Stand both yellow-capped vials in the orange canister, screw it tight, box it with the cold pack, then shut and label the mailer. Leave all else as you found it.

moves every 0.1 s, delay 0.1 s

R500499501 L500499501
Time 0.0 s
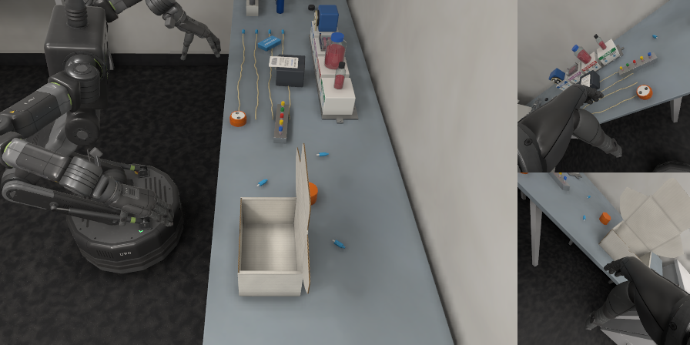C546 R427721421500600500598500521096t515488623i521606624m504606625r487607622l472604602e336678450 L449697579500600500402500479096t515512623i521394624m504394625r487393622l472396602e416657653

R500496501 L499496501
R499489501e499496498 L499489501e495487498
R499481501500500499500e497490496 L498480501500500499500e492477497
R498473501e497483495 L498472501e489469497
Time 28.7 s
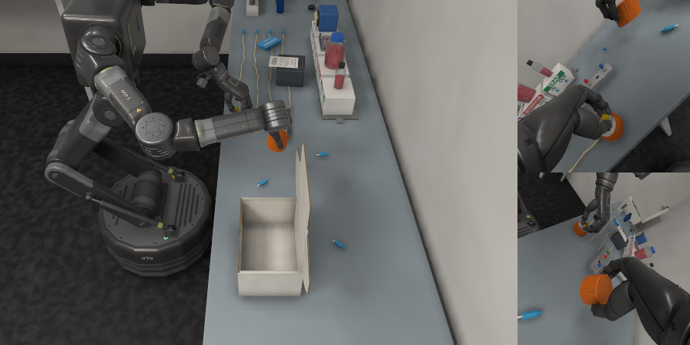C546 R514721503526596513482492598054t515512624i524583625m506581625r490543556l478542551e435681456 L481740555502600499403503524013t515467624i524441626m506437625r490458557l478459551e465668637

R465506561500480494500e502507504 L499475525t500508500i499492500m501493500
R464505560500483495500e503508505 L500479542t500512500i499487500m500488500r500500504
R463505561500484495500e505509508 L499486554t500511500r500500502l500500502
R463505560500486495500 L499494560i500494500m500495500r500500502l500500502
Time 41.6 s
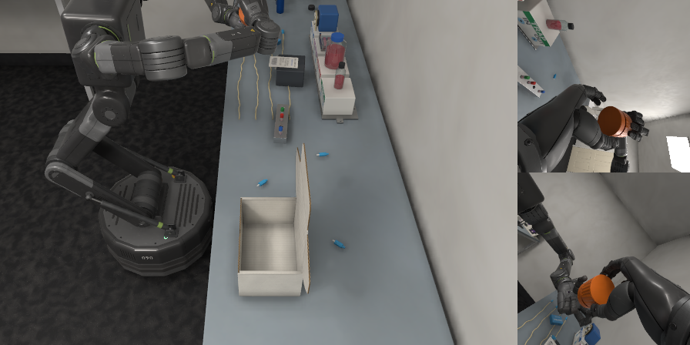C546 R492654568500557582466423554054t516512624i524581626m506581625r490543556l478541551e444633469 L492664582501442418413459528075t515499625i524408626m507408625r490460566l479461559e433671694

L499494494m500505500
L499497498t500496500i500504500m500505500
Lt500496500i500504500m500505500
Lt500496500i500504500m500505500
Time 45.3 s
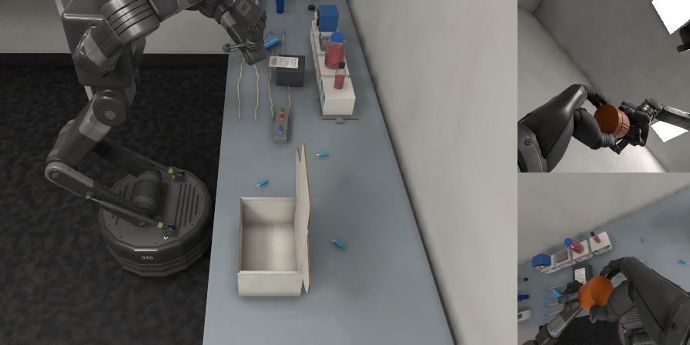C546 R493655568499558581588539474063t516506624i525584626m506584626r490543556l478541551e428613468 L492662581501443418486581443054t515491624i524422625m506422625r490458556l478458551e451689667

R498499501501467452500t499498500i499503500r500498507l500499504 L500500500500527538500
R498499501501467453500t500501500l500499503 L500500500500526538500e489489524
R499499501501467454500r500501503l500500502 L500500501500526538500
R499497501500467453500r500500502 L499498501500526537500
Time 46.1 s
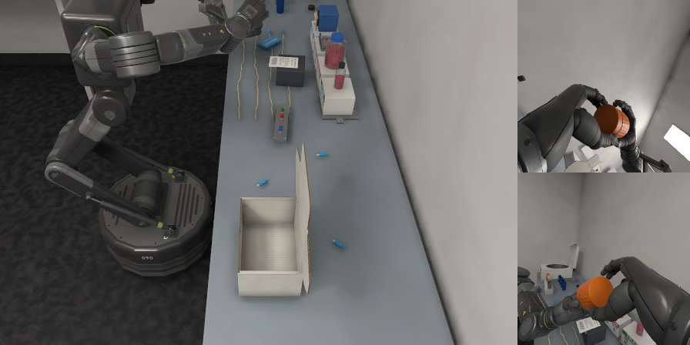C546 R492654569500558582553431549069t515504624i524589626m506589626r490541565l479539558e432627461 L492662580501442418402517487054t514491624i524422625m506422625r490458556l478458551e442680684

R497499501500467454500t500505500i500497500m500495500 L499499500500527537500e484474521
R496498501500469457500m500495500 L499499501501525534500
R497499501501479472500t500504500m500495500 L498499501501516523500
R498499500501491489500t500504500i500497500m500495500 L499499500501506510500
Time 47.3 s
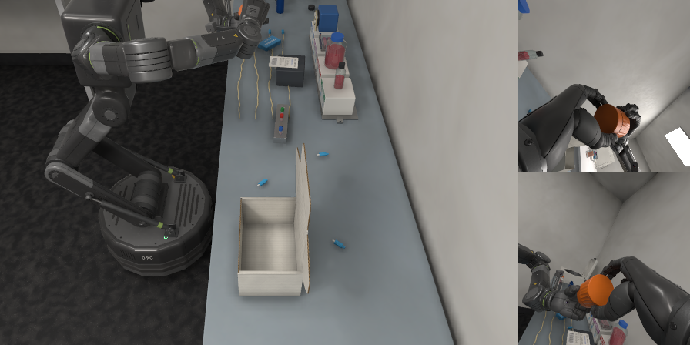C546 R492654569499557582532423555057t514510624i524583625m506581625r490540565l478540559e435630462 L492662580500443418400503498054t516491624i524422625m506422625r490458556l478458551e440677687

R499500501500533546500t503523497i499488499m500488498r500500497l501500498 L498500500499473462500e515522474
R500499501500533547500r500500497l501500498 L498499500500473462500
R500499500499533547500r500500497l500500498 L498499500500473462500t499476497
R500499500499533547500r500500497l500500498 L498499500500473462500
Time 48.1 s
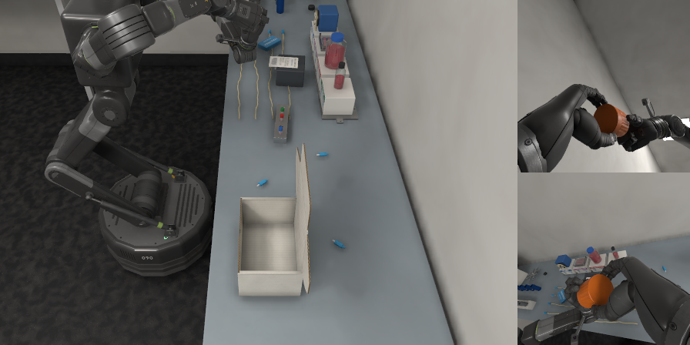C546 R492656569499557582594528482054t514511624i524581625m506579625r490540558l479540553e428614467 L492662580501443418475579444054t514490624i524421625m506421625r490458556l478458551e451689668

R499498501499520528500t504524497r499501499l500501499 L498498501500484477500
R499498501500509512500 L498498501500493490500
Rt510524496r500501499l500501499 L498498500500499498500t496476497
R500498499500501500500
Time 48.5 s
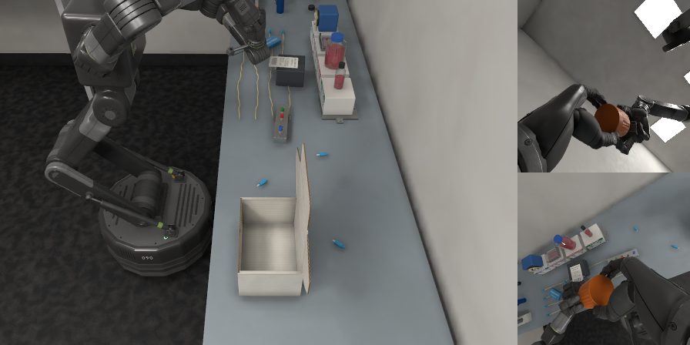C546 R492656569499557582566562458054t510511624i525581625m507580625r490541557l478541552e430609476 L492662581501442418516581443054t519491624i523421625m506422625r490458556l478458551e453689663

Rt512524496i497490499r500502499 Lt494476497
R501499500500503503500 L499499500500498497500
R501499500500506508500 L499499501500495493500t493476497i500511499
R500499500500507510500 L499499501500495492500
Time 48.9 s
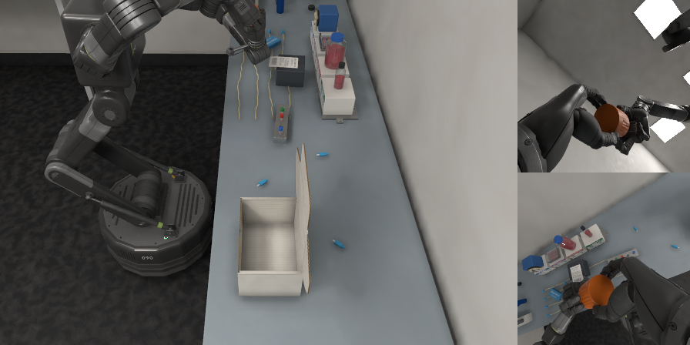C546 R492655569499557582565562457054t513511624i524581625m507580625r490543556l478542551e430609476 L491662580501442418517581443054t519491624i523422625m505422625r490458556l478458551e454689663

hold
L498499500501498497500t492476497
Rt511523497m499489497
hold
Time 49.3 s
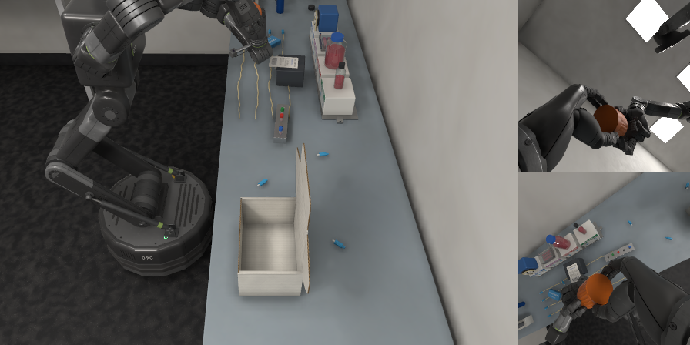C546 R492656569499557582558567454053t512512624i524581625m507579625r490543556l478542551e431608477 L491662581501443418525579445054t518491624i523423625m505422625r490458556l478458551e454688662

hold
Rt512523497i498489499 Lt491476496
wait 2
Rt513523497i497488499
hold
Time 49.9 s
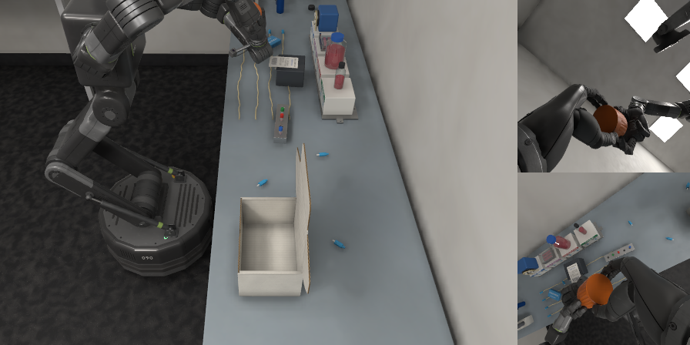C546 R492655569499557582558567454053t512512624i524582625m506579625r490543556l478542551e431608477 L491662581501443418525579445054t517491625i523423625m505422625r490458556l478458551e454688662

Lt491476496m502512497
hold
Lt494482498i500507499m501509498
Lt498494500i500502500m500503500
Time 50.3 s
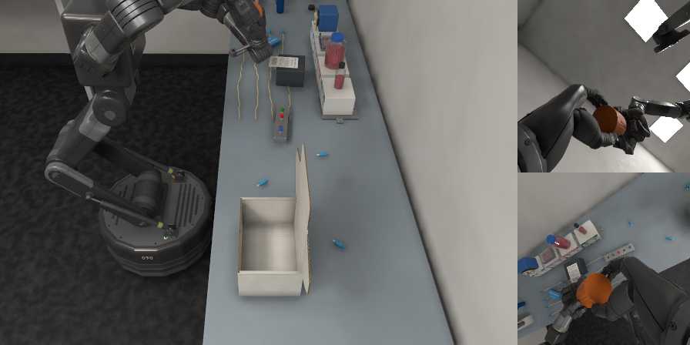C546 R492655569499557582558567454050t515514624i523582626m506576624r490543556l478542551e431608477 L491662581501443418525579445054t513490624i523423625m507421625r490458556l478458551e454688662

Ri498485498m500495499 L498499500500500499500t505501500i500499500m499501500
R500499501499501501500t506519496 Lt504501500i500498500m499500500
Rt501519497i499485498m500497500 L499498500t502502500i500497500m499499500
R499498501t498520496i500482498m500495500 Lt501502500i500497500m500498500
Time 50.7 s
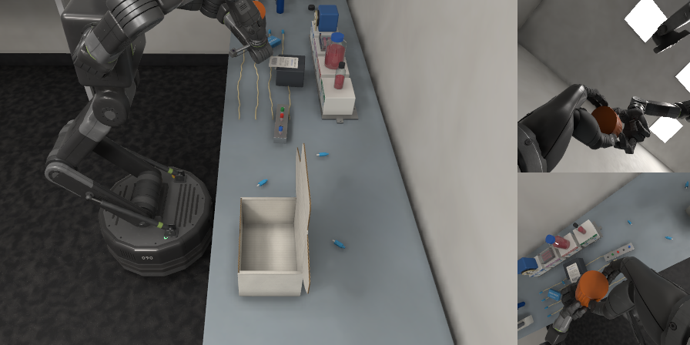C546 R492655569499557582557568453044t524518624i521582625m505571623r490543556l478542551e432608478 L491662580501442418525579444057t514493624i524422625m505420625r490458556l478458551e454688662

Rt496520496i500481497 Lt501505500i500493500m500494500r500501501l500501501
L499499500t500506500i500490500m501491500r501503503l500500503
Lt500503500r500502506l500501503
Ll501502506
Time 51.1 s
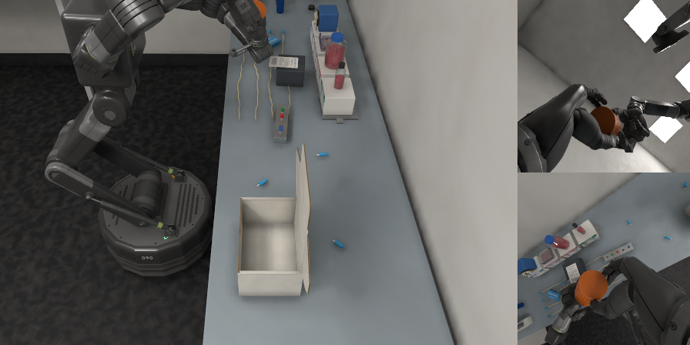C546 R492655569499558582556568453043t519518624i523582625m505571624r490543556l478542551e431608478 L491662580501443418526579445071t515498624i524413626m506412625r490460558l478459553e454688662

Rt499520496 L499500501t500499500r500500503l501501503
L499504507t500499500r500500502l500500503
L498509514r500500502l500500502
L498513520r500500502e491510510
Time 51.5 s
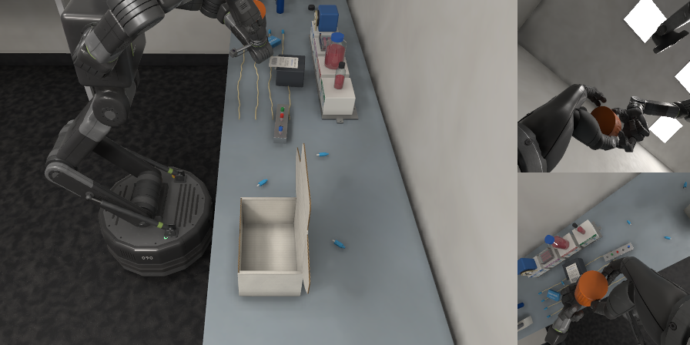C546 R492655569499558582556568453043t518518624i523581625m505571624r490543556l478542551e431608478 L491662581501443418526579445072t515497624i524410625m506410625r490460563l478460557e454689662

Rt499520496i499482498 L497514524499501499500t500502500i500497500m500497500r500500502e489513511
L491513533495505497500i500496500r500500502l501500501e486520509
L483511541490511495500t500502500i500497500e483526506
L478511545487514493500l501501501e481531502
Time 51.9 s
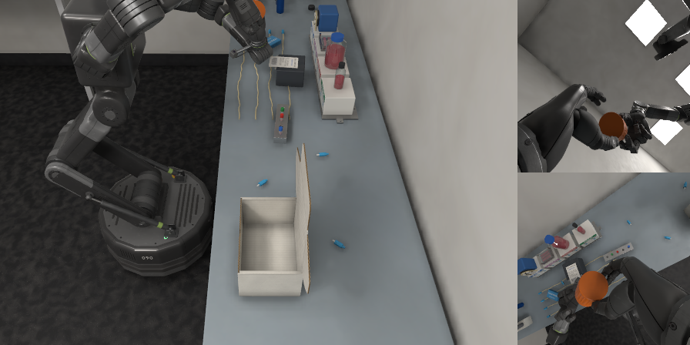C546 R492655569499558582556568453043t515518624i523581626m505571624r490543556l478542551e431608478 L489669593496439421525576440076t515499624i524407626m506407625r490460566l479460559e447697667

L477513544485516493500e484528499
L480513540485515493500e489521497
L482511535485515494500e486527491
L482510532484515494500e476542481
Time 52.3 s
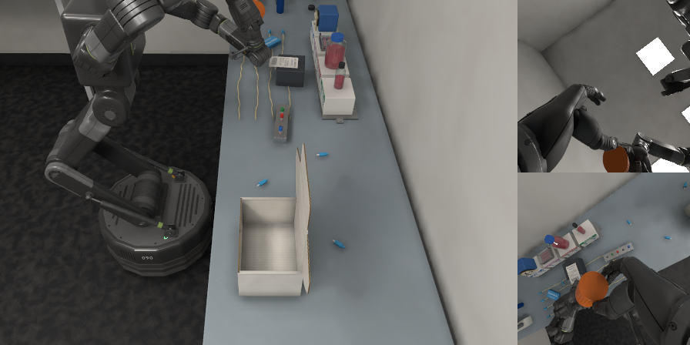C546 R492655569499558582556568453043t515518624i523581626m505571624r490543556l478542551e432608478 L481673609477428434518563424077t515499624i524407626m506407625r490460566l479461560e443704667

L482512532483516494500e469552470
L481515535480517494500e466553459
L480518538477519494500e465546454
L480522539473522494500e466537455
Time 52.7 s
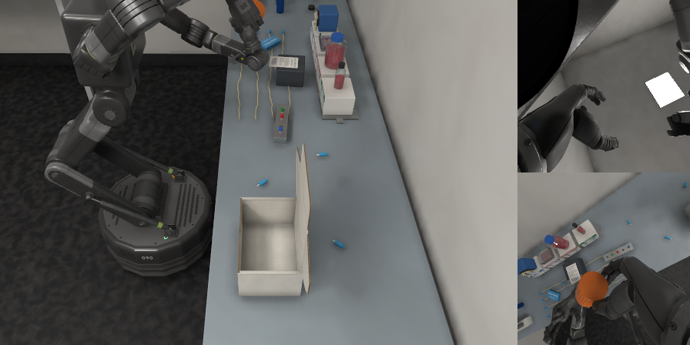C546 R492655569499558582556568453043t514518624i523581626m505571624r490543556l478542551e432608478 L473678624459418459505543410077t515499624i524407626m506407625r490460566l479461560e432722657

L481524538469523494500e470527464
L483525536466524495500e473520474
L486524533464523496500
L490524530462522497500
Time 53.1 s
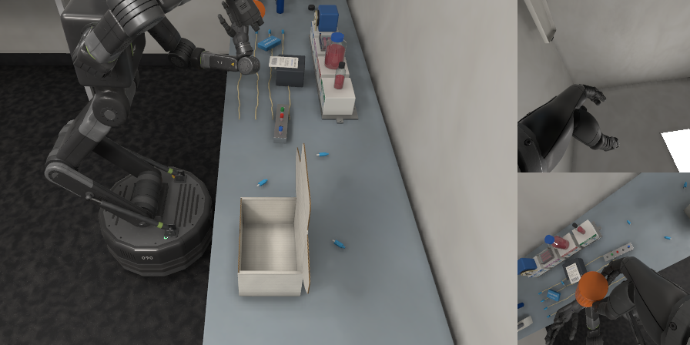C546 R492655569499558582556568453043t514518624i524581626m505571624r490543556l478542551e432608478 L464689643447416515474499403077t515499624i524407626m506407625r490460566l479461560e417736641

L494523526462521498500
L498523523462519498500
L502523522462518498500e486506485
L506522521462516498500e492504485
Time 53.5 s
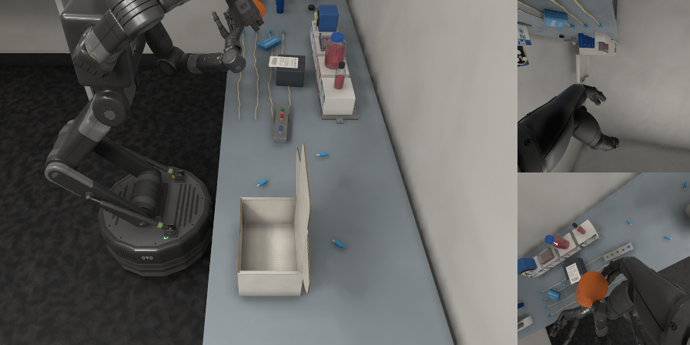C546 R492655569499558582556568453043t514518624i524581626m505571624r490543556l478542551e432608478 L463700655456441567449454427077t515499624i524407626m506407625r490460566l479461560e409740634

L510521521460515498500e498502484
L514520520460513497500e505499482
L518520521459512496500e513495489
L522520521460511496500e520492498
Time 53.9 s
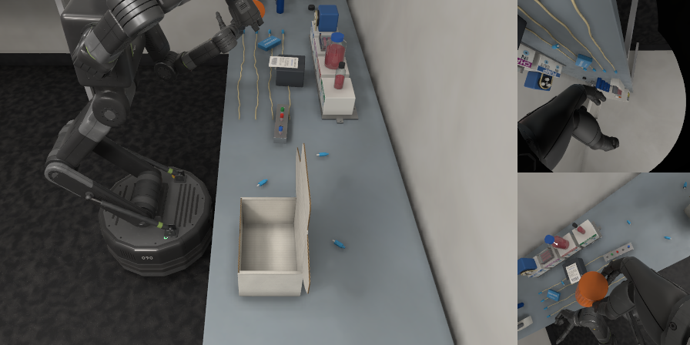C546 R492655569499558582556568453043t514518624i524581626m505571624r490543556l478542551e432608478 L467709664469482593438430466077t515499624i524407626m506407625r490460566l479461560e409740629

L525519522460511495500e526490502
L529520524459510494500e530487504
L532519525459509493500e532484512
L536518527460508491500e534481515
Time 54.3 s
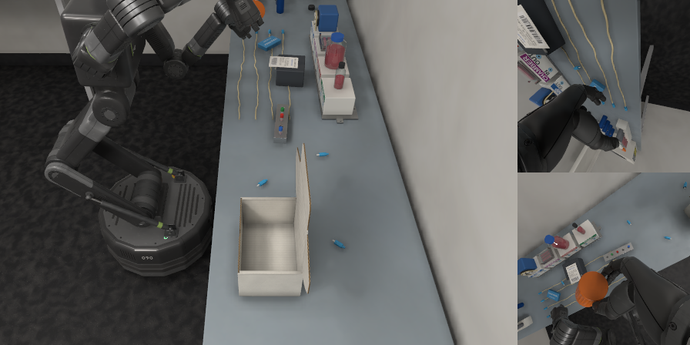C546 R492655569499558582556568453043t514518624i524581626m505571624r490543556l478542551e432608478 L479721674485543589431431522077t515499624i524407626m506407625r490460566l479461560e422734630

L539518529460507490500e537477514
L542520530460507488500e533476523
R499499500 L545520532460507486500e523477543
L541518531464506486500e511481553
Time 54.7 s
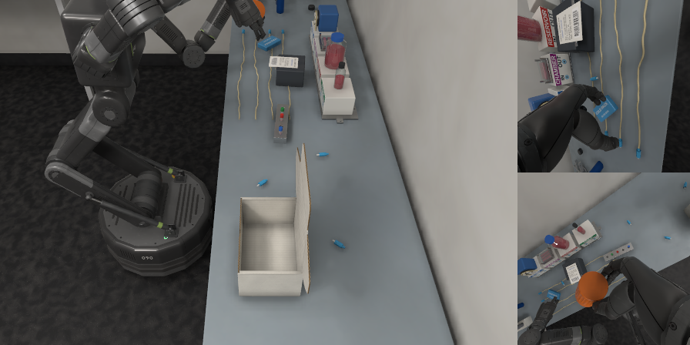C546 R492655569499558582556568453043t514518624i524581626m505571624r490543556l478542551e432608478 L496730684502585553427465558077t515499624i524407626m506407625r490460566l479461560e435725640

L534514528470504488500e506482548
L523509519480503491500
L511504509491501495500
hold
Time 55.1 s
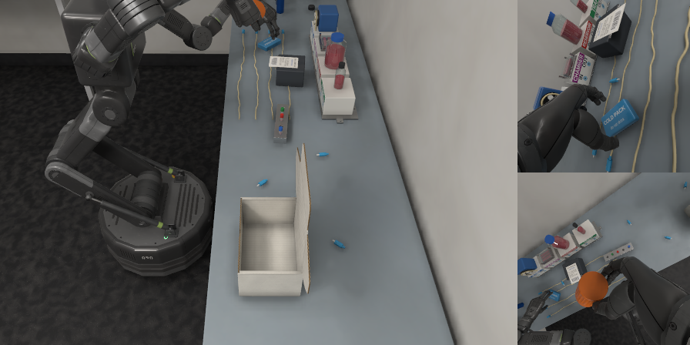C546 R492655570499558582556568453043t514518624i524581626m505571624r490543556l478542551e432608478 L509736693517597519428500569078t515499624i524407626m506407625r490460566l479461560e437719654

hold
hold
hold
hold
